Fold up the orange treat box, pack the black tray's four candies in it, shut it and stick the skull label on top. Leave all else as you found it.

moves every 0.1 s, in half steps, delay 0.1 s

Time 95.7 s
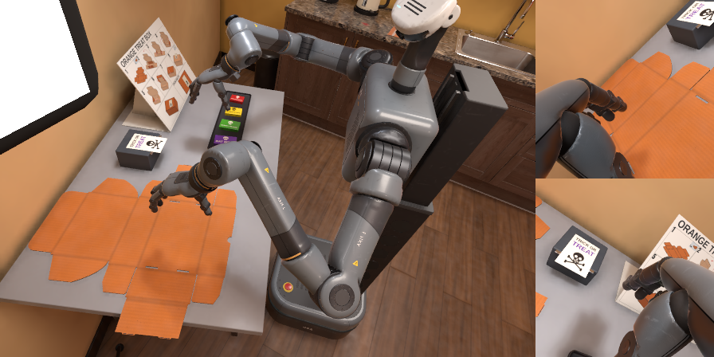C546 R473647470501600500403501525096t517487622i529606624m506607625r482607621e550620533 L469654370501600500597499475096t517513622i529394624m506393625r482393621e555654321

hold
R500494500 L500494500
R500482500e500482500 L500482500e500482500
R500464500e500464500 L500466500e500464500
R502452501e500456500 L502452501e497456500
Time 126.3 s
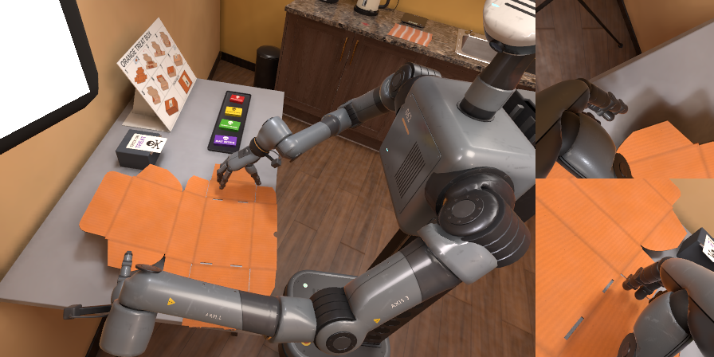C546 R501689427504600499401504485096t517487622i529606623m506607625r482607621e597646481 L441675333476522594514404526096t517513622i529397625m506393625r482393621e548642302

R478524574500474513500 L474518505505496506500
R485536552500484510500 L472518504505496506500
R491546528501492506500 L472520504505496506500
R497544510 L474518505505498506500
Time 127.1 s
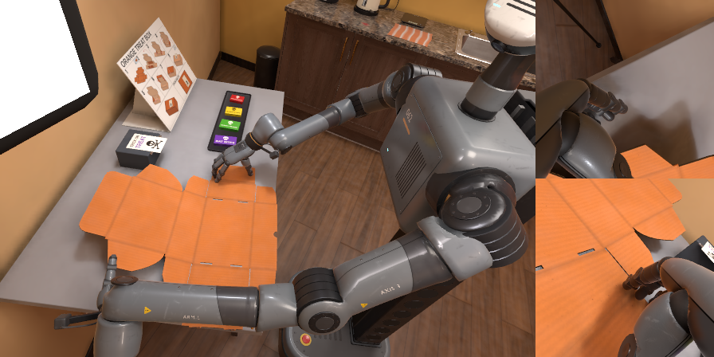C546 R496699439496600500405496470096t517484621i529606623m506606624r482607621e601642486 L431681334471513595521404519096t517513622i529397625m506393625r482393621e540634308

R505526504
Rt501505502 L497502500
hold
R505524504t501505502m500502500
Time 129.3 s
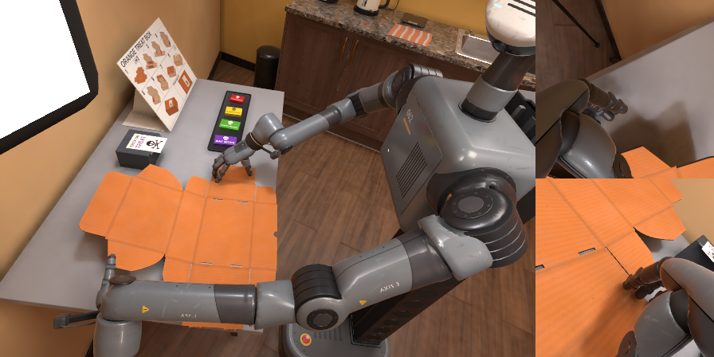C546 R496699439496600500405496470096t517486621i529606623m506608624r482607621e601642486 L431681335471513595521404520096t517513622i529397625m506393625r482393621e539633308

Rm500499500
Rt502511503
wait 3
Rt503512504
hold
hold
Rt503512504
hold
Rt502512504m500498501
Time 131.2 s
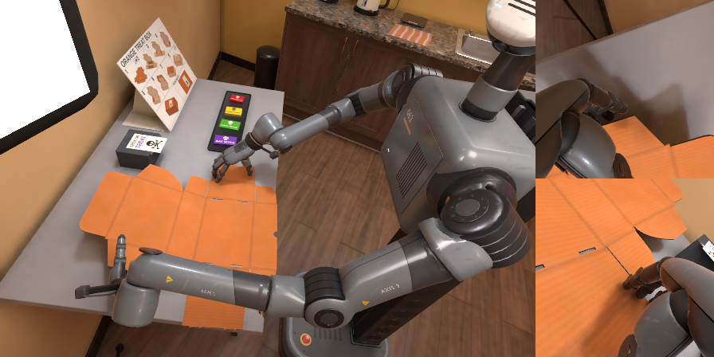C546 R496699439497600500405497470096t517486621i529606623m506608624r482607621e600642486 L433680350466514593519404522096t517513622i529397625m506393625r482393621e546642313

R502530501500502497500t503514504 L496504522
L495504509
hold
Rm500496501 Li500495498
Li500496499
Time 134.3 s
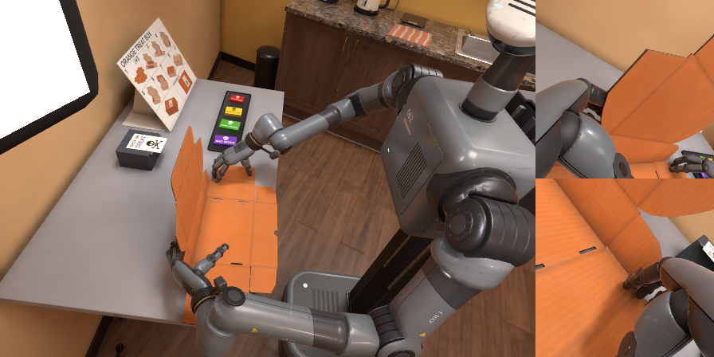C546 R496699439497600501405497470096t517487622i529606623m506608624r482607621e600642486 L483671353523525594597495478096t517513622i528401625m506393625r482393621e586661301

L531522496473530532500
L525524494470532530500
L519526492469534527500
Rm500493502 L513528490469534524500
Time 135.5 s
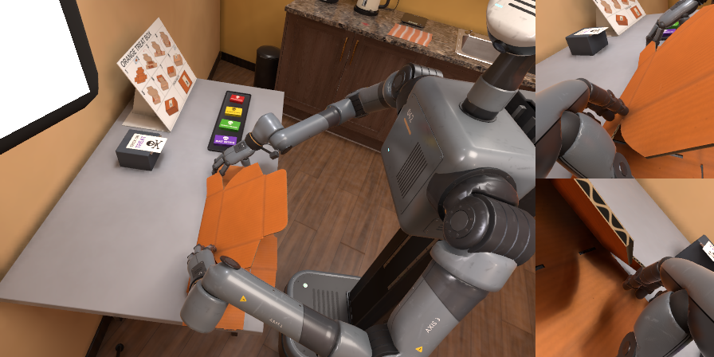C546 R497699439496600501405497470096t517487622i529606624m506608625r482607621e600642486 L492689347525594524555506417096t517513622i529399625m506393625r482393621e575653289

Ri500501500 L498524509480504513500
Rt504515504 L499524507488502503500i499506501
Rm500491502 Li499507502
Rm500491501 Li499509502
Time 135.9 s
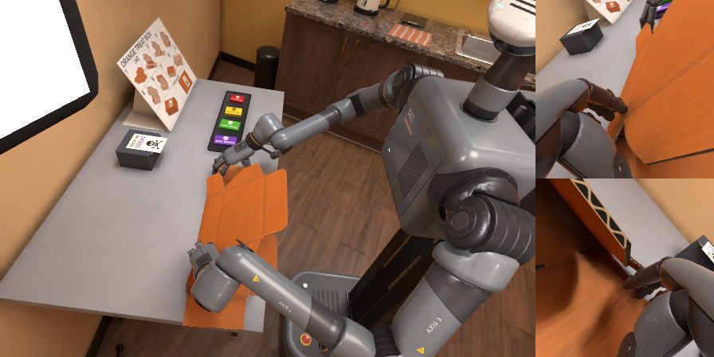C546 R497699439496600501405497470096t517487622i529606624m506608625r482607621e600642486 L491689347518597517554505416096t517513622i529398624m506393625r482393621e576653288

L502522504i499510503
L502524504494502495500i499509502
Rt504515504i500502499m500491501 L508528506490500500500i499510502
L511532509484498505500
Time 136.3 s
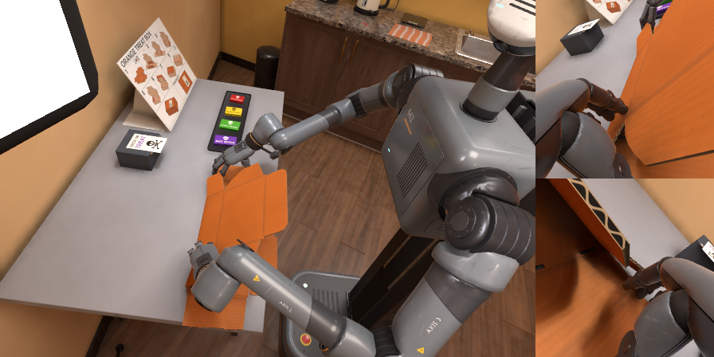C546 R496699439496600501405497470096t517487622i529605624m506608625r482607621e600642486 L491689348515597517554506416096t517513622i529399625m506393625r482393621e577653288

L515536509481496505500
L515538509481496505500i499511503
Ri500503499m500490502 L513536510
L509536507488504493500i499511503
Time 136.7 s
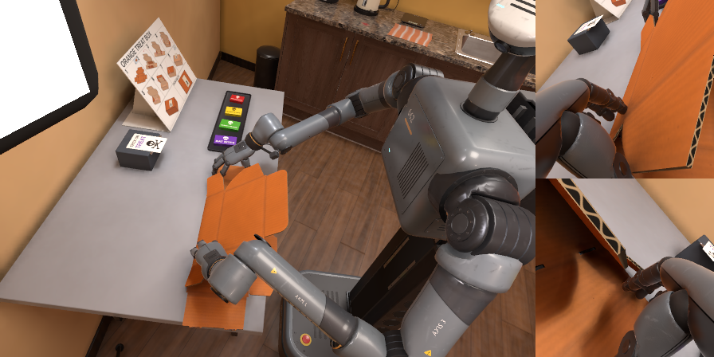C546 R496699439497600501405497470096t517487622i529604624m506608624r482607621e600642486 L492689348505599511558506419096t517513622i529398625m506393625r482393621e582654288

Li499511502
hold
Rt504514504 Li499510502
hold
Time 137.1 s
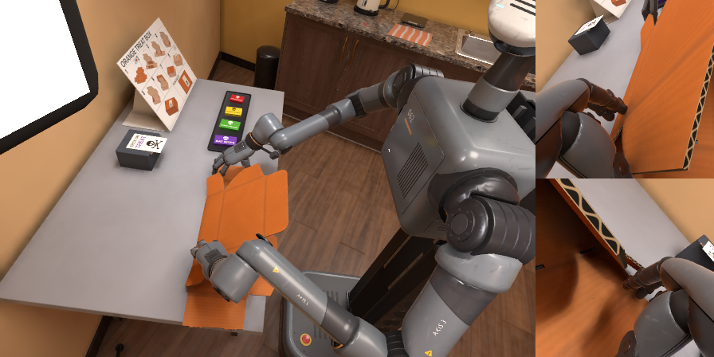C546 R496699439497600501405497470096t517487622i529606623m506608624r482607621e600642486 L492689348504599511558507418096t517513622i529398624m506393625r482393621e582654288

Rm500489502
hold
L508536509
hold
hold
L509538507i499511502
Rm500488502
L509536507
Li499512503
Ri500501499 Li499511503
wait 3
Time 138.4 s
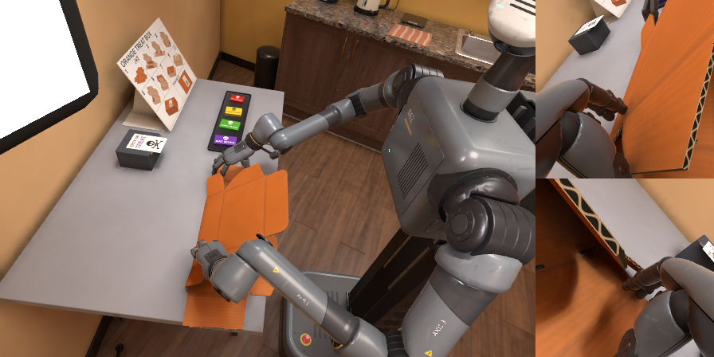C546 R496699439497600501405497470096t517487622i529603624m506607624r482607621e600642486 L492690348505599510557506418096t517513622i529399625m506393625r482393621e582655288

Ri500503499 L506526505497504485500i499510502
Rm500488502 L506524502503504477500
Rt504513503 L506520499512504469500
Rt505512503 L505512496521502463500i499509502
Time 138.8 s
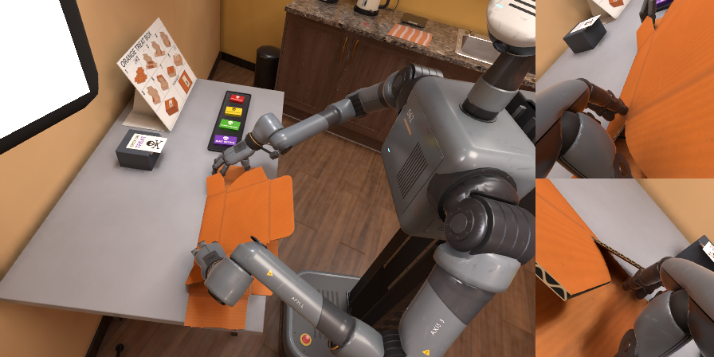C546 R496699439496600500405497470096t516487622i529605624m506607624r482607621e600642486 L493691348516597517557505418096t517513622i528400625m506393625r482393621e579654288

Rm500488503 L505502496527496462500
L501492498531490463500
L497482500536484467500i499507501
Rt506514504m500490502 L493476502538478471500i500504500
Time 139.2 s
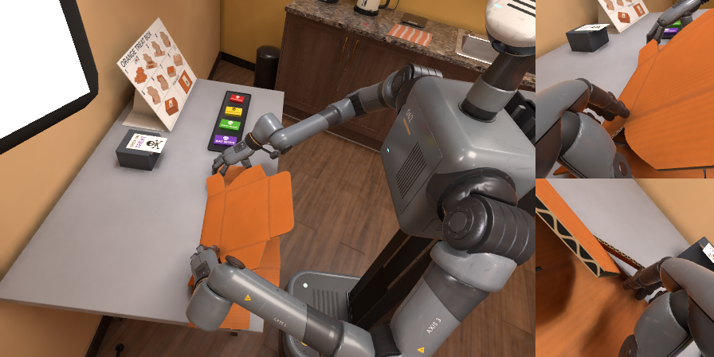C546 R496699439496600500405496469096t516486621i529605624m506606625r482607621e601642486 L495688348537583542565510424096t517513622i528406627m506393625r482393621e577654290

R503530502t506514504 L489476504535474474500i500501500
Rt506515504m500491502 L486476505534472473500i500499500
L481478508531468473500i500498500
L475480509530466475500
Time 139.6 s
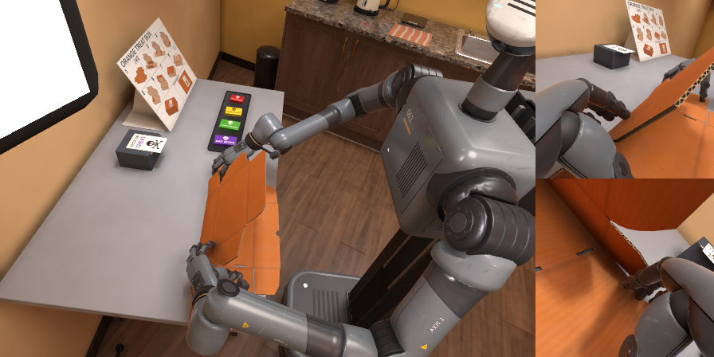C546 R496699439496600500405496469096t516485621i529606624m506605625r482607621e601642486 L492681350539560569582512444096t517513622i528406626m506393625r482393621e581657294

R505530504t506516505m500492502 L467480510525466474500i500499500
L458482508524464473500i500498499
L449486501519464472500i501492498
Rm500492502 L443490492514466473500i501490498
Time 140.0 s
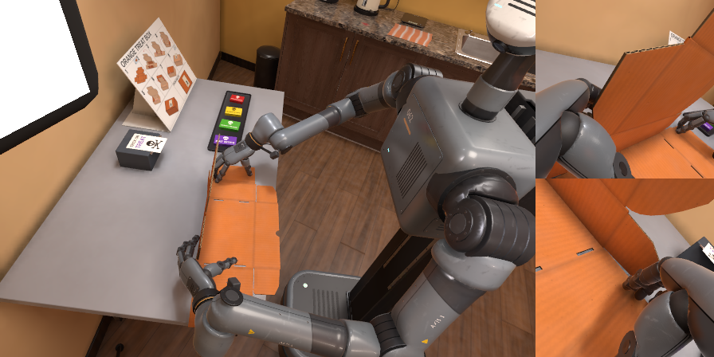C546 R496699439496600500405496469096t517487622i529606624m506606625r482607621e601642486 L484675352528539588595501469096t517513622i528403626m506393625r482393621e583659298

Rt506515504m500492501 L447492467507472481500
L460498441500478490500i500496499
Rm500493501 L467502422495484496500
Rt507515504 L474504416493488499500
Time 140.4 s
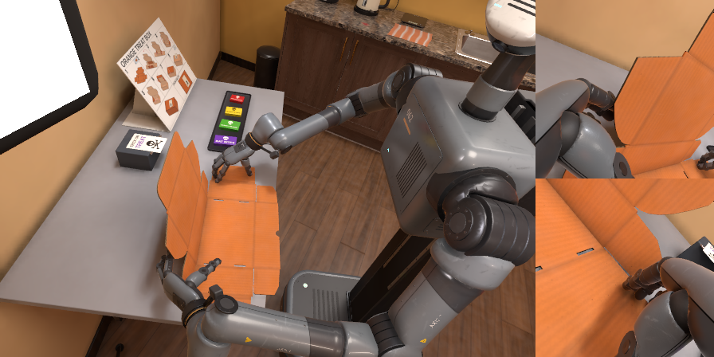C546 R496699439496600500405497469096t517487622i529606624m506606625r482607621e600642486 L475674340516535592599493486096t517513622i529395624m506393625r482393621e581658296

L482504435494492501500
L487504457497494500500
L492504481
Rm500493502 L495504496
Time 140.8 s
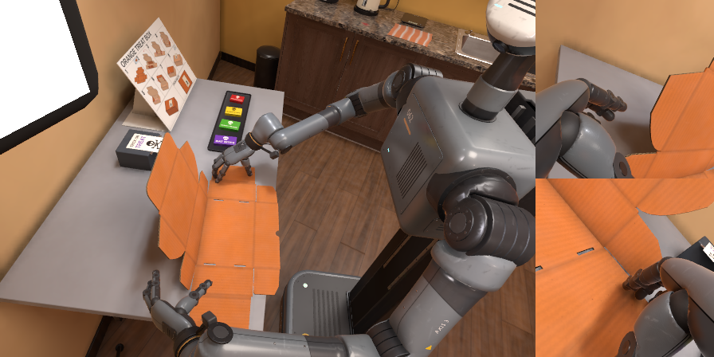C546 R496699439496600500405497469096t517487622i529606624m506606624r482607621e600642486 L472674330511538592599493491096t517513622i529394623m506393625r482393621e580657293

L496504502498500499500
hold
hold
Rm500494502
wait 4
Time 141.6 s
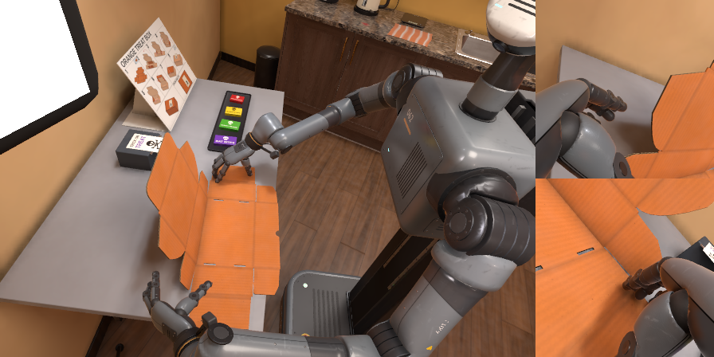C546 R496699439496600500405497469096t517487622i529606624m506607625r482607621e600642486 L473674330511538592599493491096t517513622i529394623m506393625r482393621e580657292

R503516502t502509503i499494501m500493500r500495500 L508500503492502501500t500495502i499505502m500506500r500505500
R504500501t500512502i499489501m500489500r501489500 L523496503484506505500t500489502i499511501m500511500r501511500
R506480489498506496500i499489501m500488500r501488500 L544492501471510508500t500496501i500502501m500501500r500505500
R512462471499510494500t499511500i499491499m500488500r501489500 L564486502460512512500t500482503i499509501m500506500r501506500
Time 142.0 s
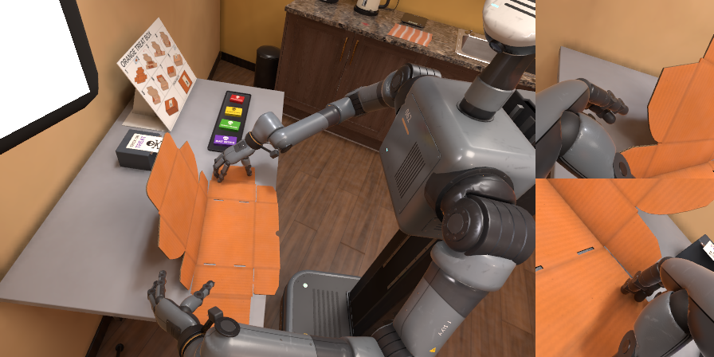C546 R497697438499600500404499471082t517497624i528594626m506597625r483597621e601641486 L478674330513550585599495488087t517505624i528402625m506401625r483401621e586657289

R520462447501516493500t499510500i499492499m500488500r501489500 L577482502456514514500t500497500i500502500r500502500
R528474431502520491500t500507500i500496500m500494500r500495500 L579484503455516513500i500503500m500504500r500504500
R530484422501522488500t501514500i499492500m500496499r501494500 L565492510456520514500i500496498m500503500
R531488418503522487500t500501500i500498500m500498500r500498500 L547500521462526516500t500502499i501495498
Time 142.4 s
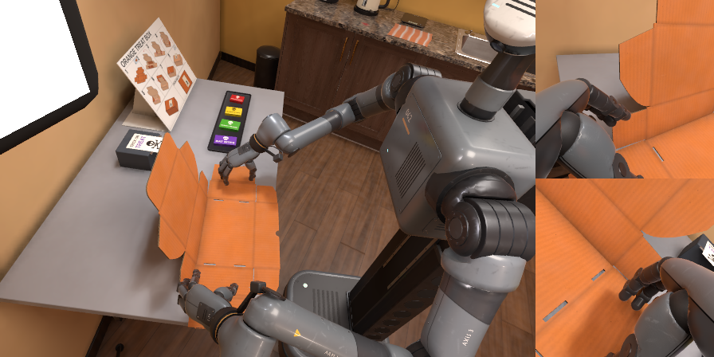C546 R503690424505600500401505484064t517507624i527587625m506588625r484588621e598647480 L494671329514577562597500477079t517501624i528407627m506403625r483404621e598654282

R529492416503522487500t500503500i500498500r500497500 L523508536468534518500i501495498
R531492418501522488500t500516498i499491499m500492499e469528448 L506514545475538519500i501495498e472496496
R535492426502522494500t500499500i500499500m500499500 L496518550477542520500t500492501m500502500
R535494441503520502500i500501500 L494520554480544520500t501479501i500503501m500506500
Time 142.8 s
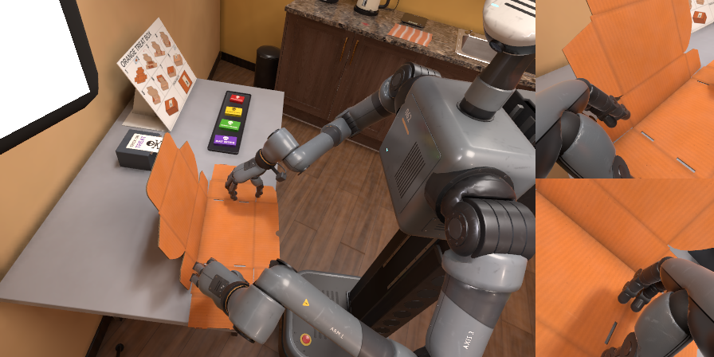C546 R510688406513599500401513502046t517518623i527580625m506582624r484585621e592654468 L497674338516591539586507450078t517500624i528406627m506405625r483405621e594652280

R541498461503518515500 L493520555480544520500t500501500i500496498m500499500
R544502479505516529500m500501500 L493520555480544520500m500498500
R546504490507516536500 L494518554478542521500
R546506495508516539500 L496520555478542521500i500500499
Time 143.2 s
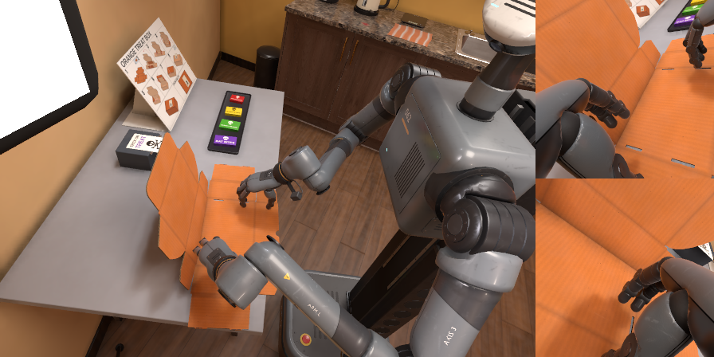C546 R520688400490599505402489517060t517509624i527584625m506585624r484585621e601657465 L495680351510598516560508420080t517500624i528403625m506405625r483405621e582650280

R546506495508514542500 L496524555480542520500
R545508494508514542500e542498507 L492528552482538517500
R545510494508514539500 L490540555487528513500
R539514495507512536500 L487554553493518509500
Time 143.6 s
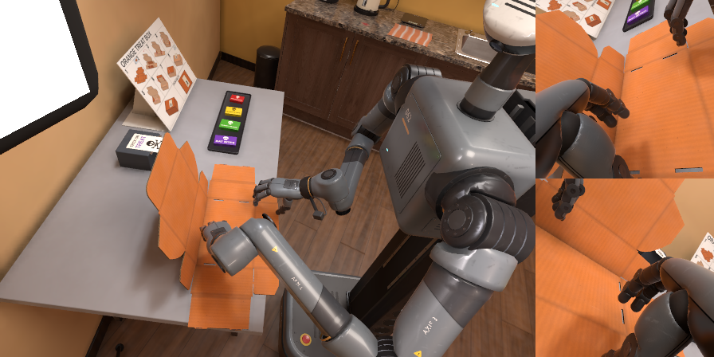C546 R528688399464593512411462525060t517508624i527584625m506585624r484585621e611657466 L494686361501600503538503408079t517501624i528405625m506405625r483405621e572649285

R529524495505510529500 L488558541496510505500
R517534498505506519500 L491554528
R503544500503504510500 L495546516
R496548499 L498534506
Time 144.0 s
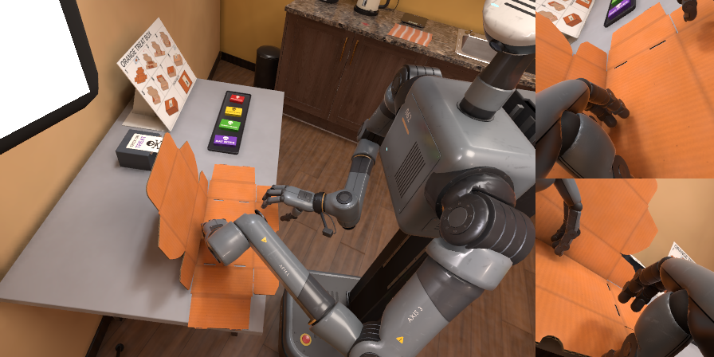C546 R531695399450585518420447529060t517508624i527584625m506585624r484585621e614658464 L492698368500600501534502406079t517501624i528405625m506405625r483405621e569651291

R494538501500500500500 L500522500
R494526501 L502524497
R494514501 L502526494
Lt500496501
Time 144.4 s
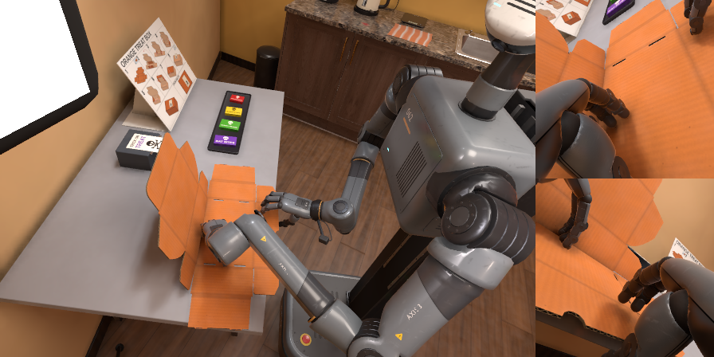C546 R531701399450585518420447529060t517508624i527584625m506585624r484585621e613659463 L491698368499600501534501406082t517504623i528405625m506406624r483405621e569652292

hold
Lt500495501
Lm500498501
Lt500495501
R498500499 Lt500494501
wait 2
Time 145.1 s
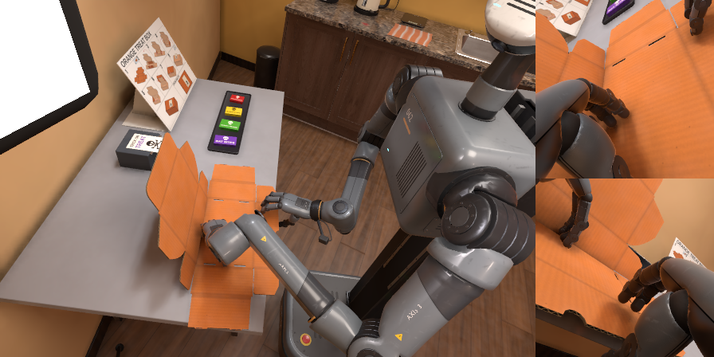C546 R531701399450585518420447529060t517508624i527584625m506585624r484585621e613659463 L491698368498600501534501406081t517503624i528405625m506405624r483405621e569652292

Lt501493501
hold
Lm500498501
R493502499 Lt501493500
R486500499 L501526496t501492500
R476496499502502501500e482502497 L501526496501500498500
R467492500 L501526496500498497500
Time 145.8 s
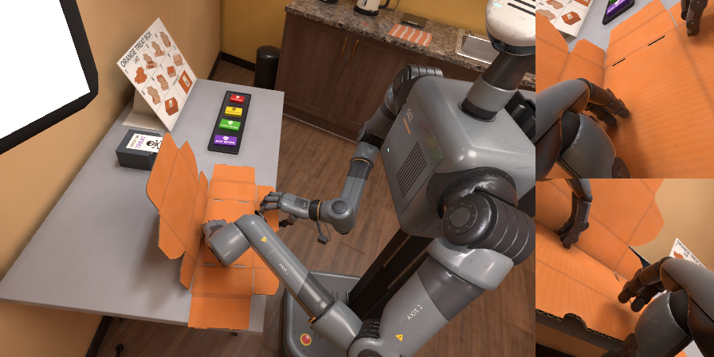C546 R529700399450584519421446529060t517508624i527584625m506585624r484585621e611659462 L491698368498600501534501406081t517503623i528405625m506404624r483405621e569652291

R467480500
R472460501498498496500 L501528498500500497500t501492501m500500501
R466448499494492488500t502504500
R454450497493486477500t503507500 Lm500501501
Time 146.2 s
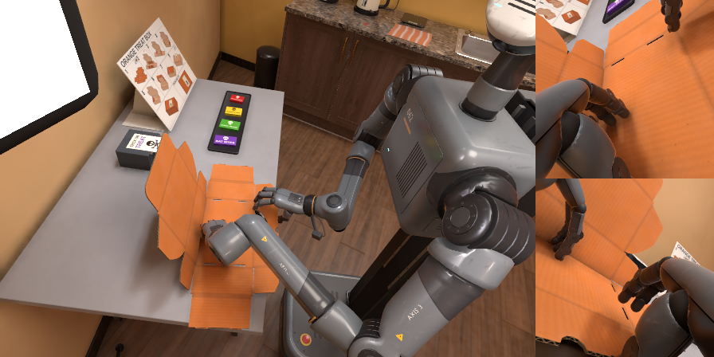C546 R523693399453587516417450527067t514502623i527584625m506585624r484585621e609659463 L491698368498600500534501406081t517502623i528405625m506403624r483405621e569652292

R444456497493480467500t504510500e463492512
R438466495491476460500t505511501e447492510 Lt500492502
R432480496492476458500t505510501e439494501 Lm500502501
R428490495495478461500t504510501e429492493 L502528497
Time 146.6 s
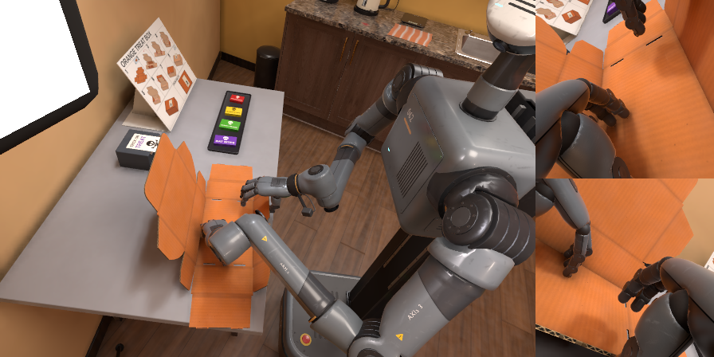C546 R513686398478597504404477514063t517506623i527584625m506585624r484585621e599657465 L491698368498600500535501406081t517502624i528405625m506404624r483405621e569652292

R428498492496480466500 Lt500492501
R428508492496482472500t502510500 Lt500495501i500499500m500501501r500501500
R435512495497488480500t502510500 Lt500493500i500502500m500502500r500505500
R450512496499494492500 Lt500489501i500505500m500503500
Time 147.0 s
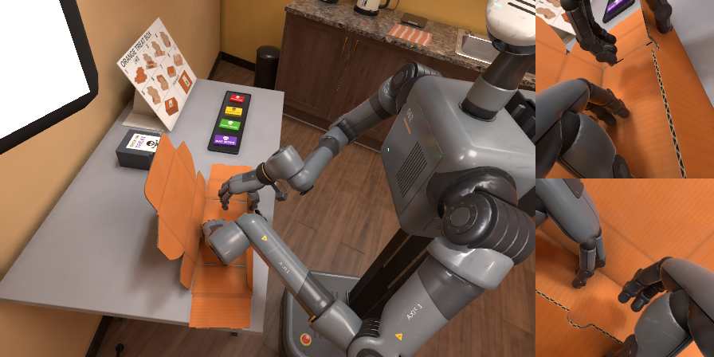C546 R500687396499600501400499502061t518507624i527584625m506585624r484585621e585655462 L491698368498600500534501406081t517502624i528405625m506404624r483406621e569652292

R467512500500498497500t502510500 Lt500485501i500507501m500504500
R482508501t501510500 Lt500487502i500505501
Lt500491501i500503501m500503501
Rt500508500 Lt500493501i500502500m500501501
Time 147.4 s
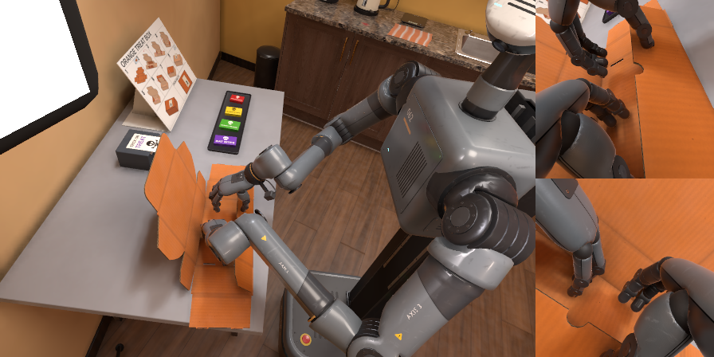C546 R497688396500600501400500500059t518510624i527584625m506585624r484585621e582654461 L491698368498600500534500406079t517502624i528406625m506405624r484409621e569651292

hold
R500500503500498500500t499502500i500496500m500495500r500495500
R511498509500496497500t499500500
R519498512500496497500i500495500m500495500r500495500 Lt500495501
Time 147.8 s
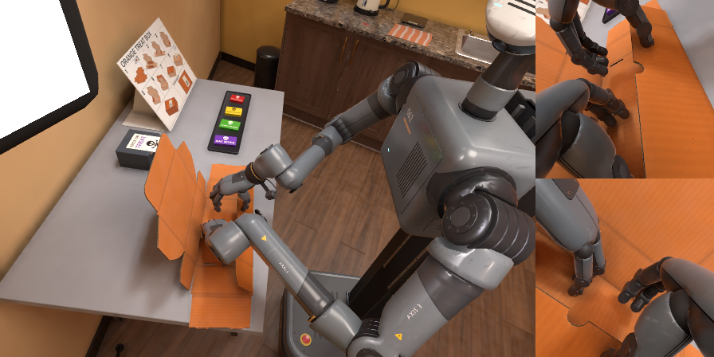C546 R498688397501600500400501499055t518510624i527582625m506582624r484582621e583654462 L491698368498600500534501406079t517502624i528406625m506406624r484409621e569651292

R524502511i500495500m500495500r500495500 Li500500501
R527504508498498496500t499500500i500495500m500495500r500495500 Lt500497500i500499500
R527506508494498495500t499500500i500495500m500495500r500495500 Li500499500
R521508509488500496500i500495500m500495500r500495500 Lt500493501i500501500m500501500
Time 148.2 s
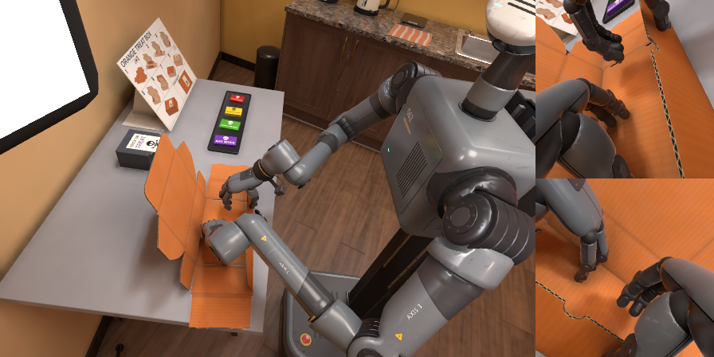C546 R505687398503600498400503497052t517508624i526576625m506576624r485576621e589654465 L491698368498600500534501406079t517502624i528407625m506406624r484409621e569651292

R519510507485500496500i499494500m500495500r500495500e531498522 L504528495500500497500t500491501i500502500
R515510507487500497500i499494500m500495500r500495500 Lt500493501i500501500
R512512504487500497500i499494500m500495500r500494500 Lt500495501i500501500m500500501
R510514503487500497500i499494500m500495500r500495500 Lt500496501i500499500
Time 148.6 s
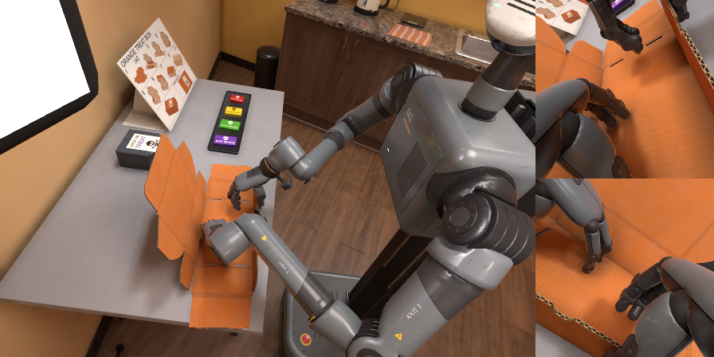C546 R509689399505599487400504497045t517508624i526569625m506570624r485570621e595654469 L491698368498600500534501406079t517502624i528407625m506406624r484409621e569652292

R510516503487500497500i499494500m500495500r500494500 Lt500497501
R508514503487500497500i499494500m500495500r500494500 Lt500498500
R506512502486500499500i499494500m500495500r501494500 Lt500495500i500501500
R503510502486500499500i499494500m500495500r501494500 Lt500492501i500502501m500501501
